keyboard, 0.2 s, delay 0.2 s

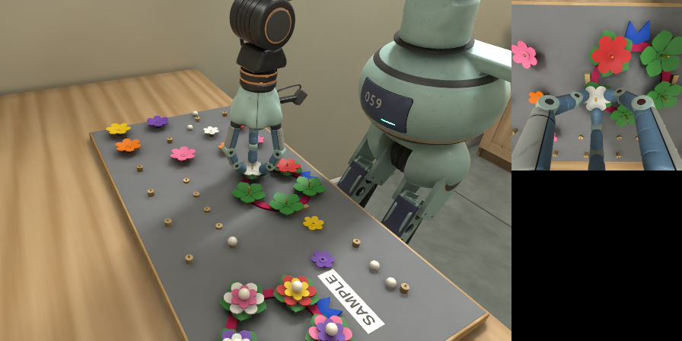R 16 389 597, 0 100 0, 2 0 -100, 27, tips 0 -21 146, 19 10 147, -19 11 147. Base. Camera 437, 3 56 83, 100 -5 0

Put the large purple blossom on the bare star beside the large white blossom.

> a3 r10 w3 z29
